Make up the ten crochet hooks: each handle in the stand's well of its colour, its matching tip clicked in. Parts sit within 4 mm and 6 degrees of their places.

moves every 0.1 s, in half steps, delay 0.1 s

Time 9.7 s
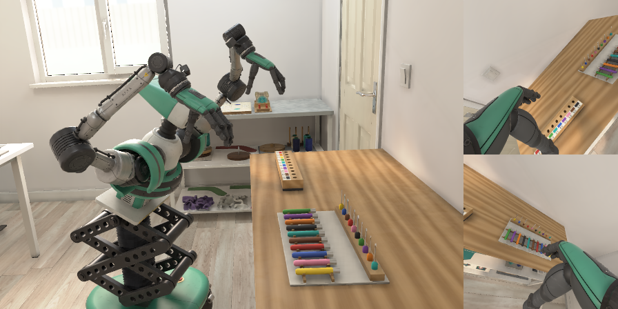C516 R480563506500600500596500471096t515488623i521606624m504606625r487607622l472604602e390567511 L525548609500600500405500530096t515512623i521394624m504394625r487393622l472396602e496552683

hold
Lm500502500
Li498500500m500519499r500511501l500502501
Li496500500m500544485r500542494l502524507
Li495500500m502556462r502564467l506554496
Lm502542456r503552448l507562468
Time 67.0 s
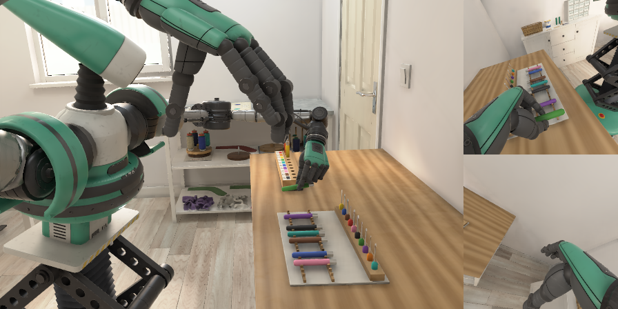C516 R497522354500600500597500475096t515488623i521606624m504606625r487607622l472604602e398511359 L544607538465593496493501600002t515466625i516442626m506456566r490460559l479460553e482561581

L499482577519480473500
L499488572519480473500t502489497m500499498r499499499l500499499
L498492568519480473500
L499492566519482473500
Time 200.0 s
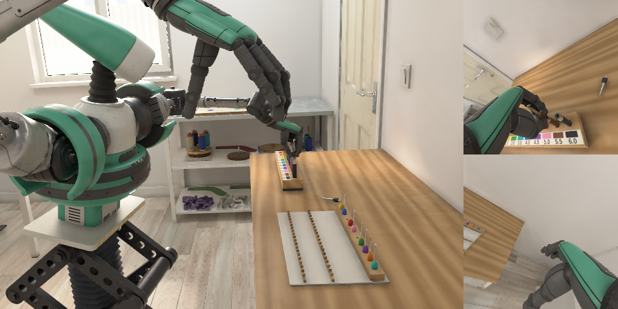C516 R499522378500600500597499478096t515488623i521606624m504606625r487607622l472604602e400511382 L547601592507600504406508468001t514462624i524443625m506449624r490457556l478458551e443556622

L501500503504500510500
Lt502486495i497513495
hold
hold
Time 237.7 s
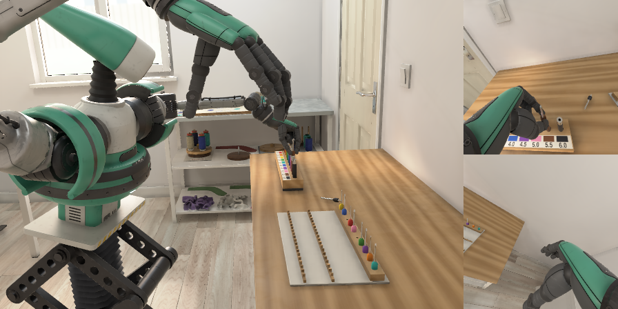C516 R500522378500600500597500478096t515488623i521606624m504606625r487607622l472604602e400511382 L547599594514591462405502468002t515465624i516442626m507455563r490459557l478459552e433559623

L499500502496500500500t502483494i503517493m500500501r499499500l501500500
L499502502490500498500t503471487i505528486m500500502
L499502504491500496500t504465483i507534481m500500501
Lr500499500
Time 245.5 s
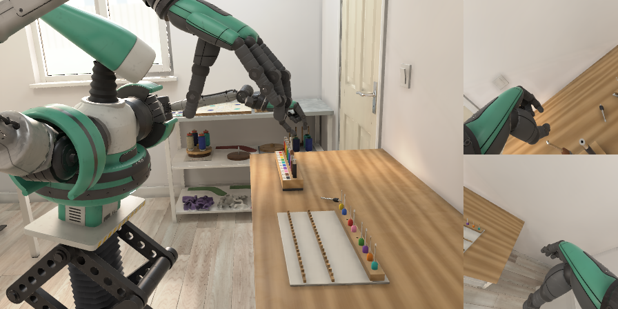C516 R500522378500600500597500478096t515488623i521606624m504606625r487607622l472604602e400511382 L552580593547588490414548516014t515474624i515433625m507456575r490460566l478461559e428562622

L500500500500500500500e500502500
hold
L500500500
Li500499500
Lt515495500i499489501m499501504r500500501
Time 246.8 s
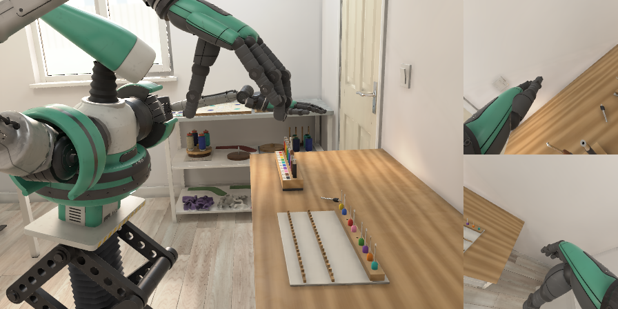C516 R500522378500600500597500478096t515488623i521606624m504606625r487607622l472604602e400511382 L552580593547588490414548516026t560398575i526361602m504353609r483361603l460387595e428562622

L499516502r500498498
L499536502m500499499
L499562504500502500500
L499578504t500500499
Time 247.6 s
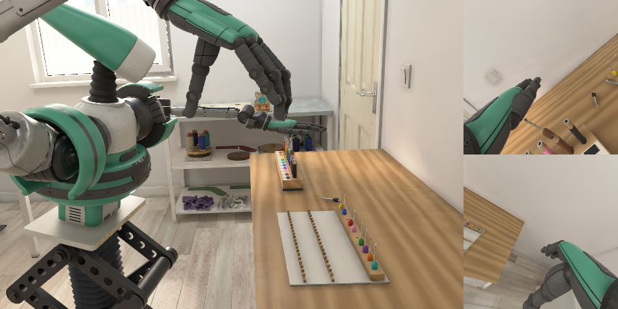C516 R500521378500600500597499478096t515488623i521606624m504606625r487607622l472604602e400511382 L552598594547588490414548517030t555396574i527357597m504347602r483355597l460377585e427563622

L500516500
L500512500t500499500
L500510500t501500500
L500508500
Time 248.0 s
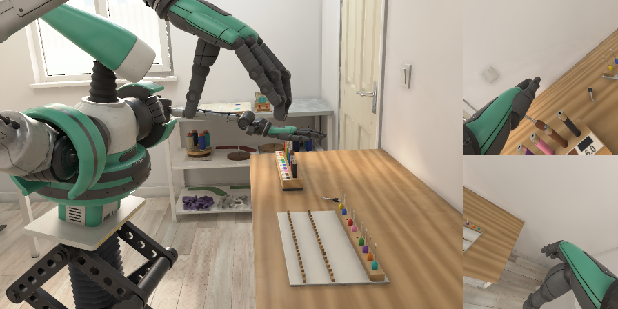C516 R500522378500600500597500478096t515488623i521606624m504606625r487607622l472604602e400511382 L552603594547588490414548518029t554396574i527357597m504347602r483355597l460377585e428562622

L500506500
L500506500
hold
L500502500
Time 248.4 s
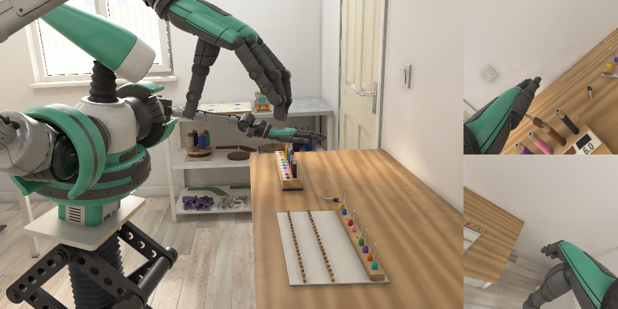C516 R500522378500600500597500478096t515488623i521606624m504606625r487607622l472604602e400511382 L552605594547588490414548518029t556396574i527357597m504347602r483355597l460377585e428562622

hold
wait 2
L500502500
L500504500
L500504500
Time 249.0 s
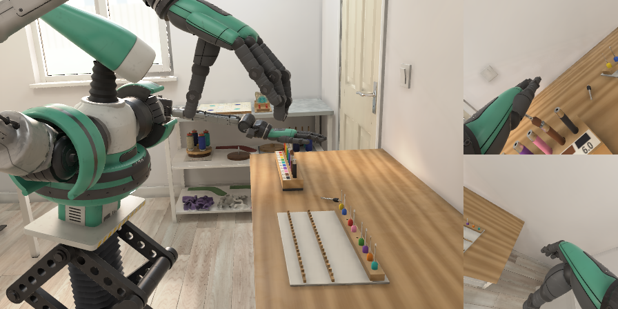C516 R500522378500600500597500478096t515488623i521606624m504606625r487607622l472604602e400511382 L552606594547588490414548518029t556396574i527357597m504347602r483355597l460377585e428562622

L500504500
hold
hold
L501502498
L502502494
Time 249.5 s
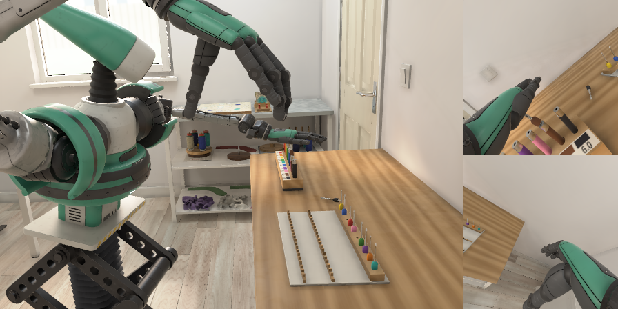C516 R500522378500600500597499478096t515488623i521606624m504606625r487607622l472604602e400511382 L552606594547588490414548518029t556396574i527357597m504347602r483355597l460377585e428562622

L504502491
L504502489
L503502488
L503502486
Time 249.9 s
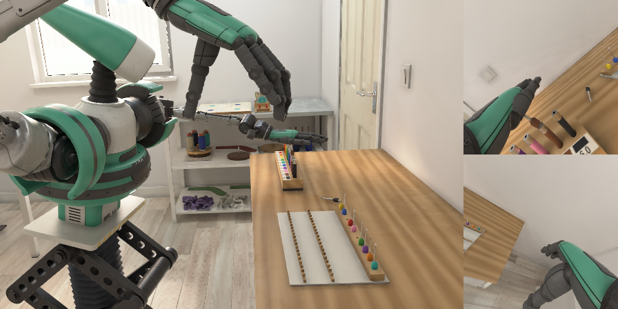C516 R500522378500600500597499478096t515488623i521606624m504606625r487607622l472604602e400511382 L553606592547588490414548518029t556396574i527357597m504347602r483355597l460377585e429563622

L505502487
L504502489
L504504491
L503504493
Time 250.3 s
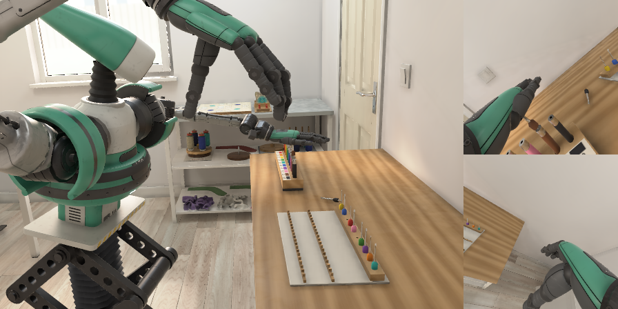C516 R500522378500600500597499478096t515488623i521606624m504606625r487607622l472604602e400511382 L554606589547588490414548518029t556396574i527357597m504347602r483355597l460377585e431564622

hold
hold
hold
L501504498
hold
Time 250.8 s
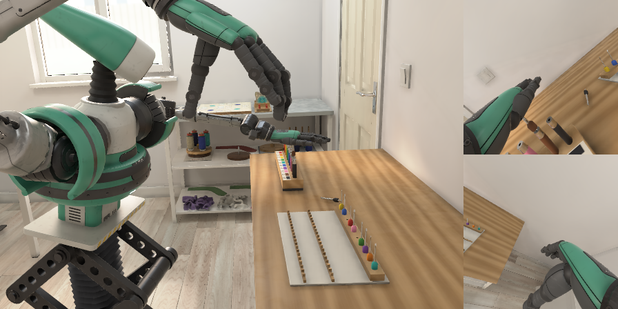C516 R500522378500600500597499478096t515488623i521606624m504606625r487607622l472604602e400511382 L554606588547588490414548518029t556396574i527357597m504347602r483355597l460377585e431564622

L500508496
L499510497
L500512500
L499516502
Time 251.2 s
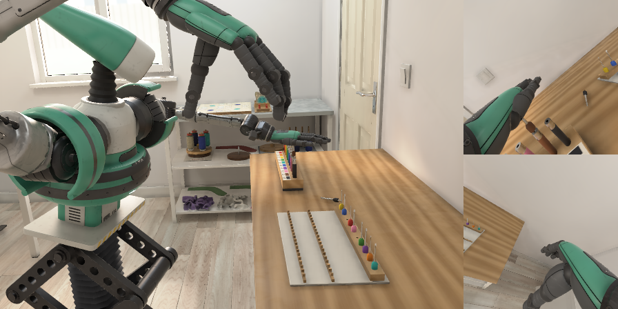C516 R499522378501600500597499478096t515488623i521606624m504606625r487607622l472604602e400511382 L554606587547588490414548518029t556396574i527357597m504347602r483355597l460377585e432564622

L499518502
L499522502
L500522504
L500524504
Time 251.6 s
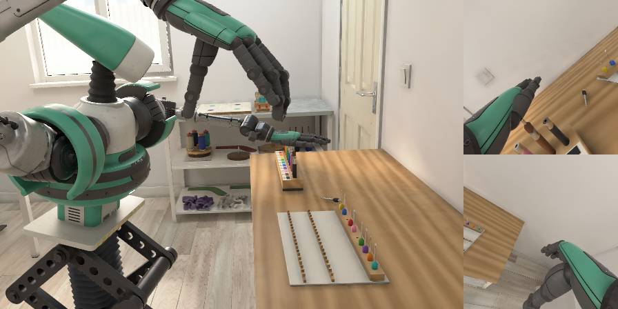C516 R499522378501600500597499478096t515488623i521606624m504606625r487607622l472604602e400511382 L554606587547588490414548519029t556396574i527357597m504347602r483355597l460377585e432564622

L501524507
hold
hold
L500522511
L501522513
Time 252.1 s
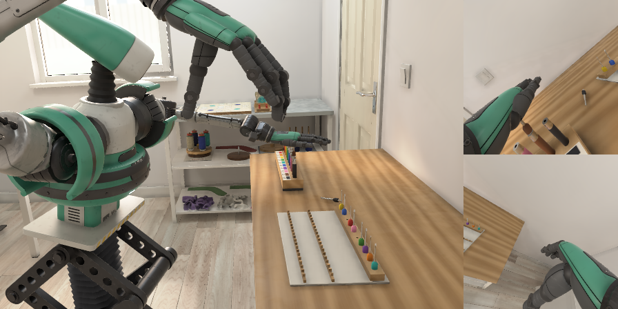C516 R499522377501600500597499478096t515488623i521606624m504606625r487607622l472604602e400511382 L554606587547588491414548519029t556396574i527357597m504347602r483355597l460377585e432564622

L502522518
L503522520
L502522522
L501522520
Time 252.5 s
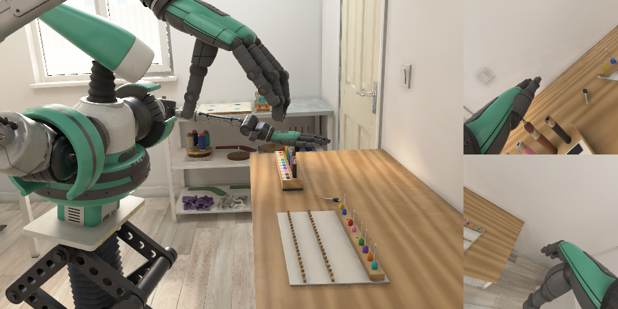C516 R499522377501600500597499478096t515488623i521606624m504606625r487607622l472604602e400511382 L554606588547588491414548519029t556396574i527357597m504347602r483355597l460377585e432563622

L502522516
L501522513e501508498
L501522513
hold
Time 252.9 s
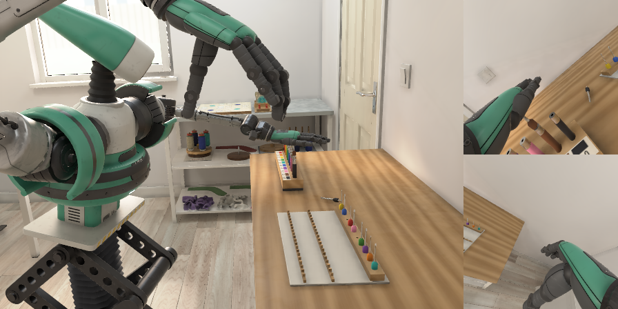C516 R499522378501600500597499478096t515488623i521606624m504606625r487607622l472604602e400511382 L554606591547588490414548519029t556396574i527357597m504347602r483355597l460377585e432562623

L501522509
hold
hold
hold
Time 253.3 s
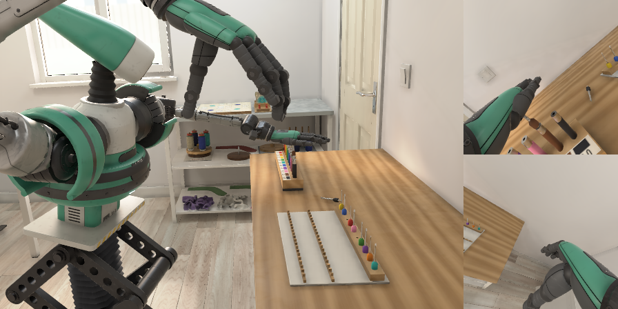C516 R499521378501600500597499478096t515488623i521606624m504606625r487607622l472604602e400511382 L555607592547588490414548519029t556396574i527357597m504347602r483355597l460377585e432562623

L500522500
L500524496
L499524493
L498526495
L500522494
